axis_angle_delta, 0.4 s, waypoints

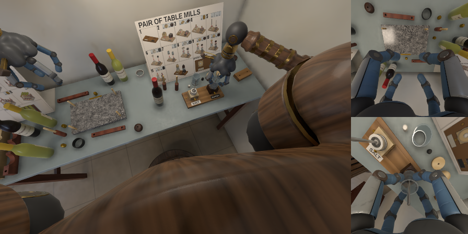R 485 -422 985, 0 0 -100, 11 -99 0, 44, tips 0 -33 179, 31 -5 178, 8 31 178, -32 10 178. L 603 351 1189, 0 0 -100, -72 70 0, 76, tips 0 48 179, 48 0 179, 0 -48 179, -48 0 179. Base. Camera 90 -20 1621, 36 -13 -92, -34 -94 0

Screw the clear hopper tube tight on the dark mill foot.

right position: -0.1 0.0 0.0; rotation: -0.01 0.00 -1.00 27.2; gripper: 3.0; thumb: 0.0 1.1 -0.5; index: -1.2 1.3 -0.5; middle: -1.5 -1.1 -0.5; ring: 1.4 -1.7 -0.6
left position: 0.0 0.0 0.0; rotation: -1.00 0.02 -0.02 0.1; gripper: 7.7; thumb: 0.0 0.0 0.0; index: 0.0 0.0 0.0; middle: 0.0 0.0 0.0; ring: 0.0 0.0 0.0
base: 0.0 0.0 0.0
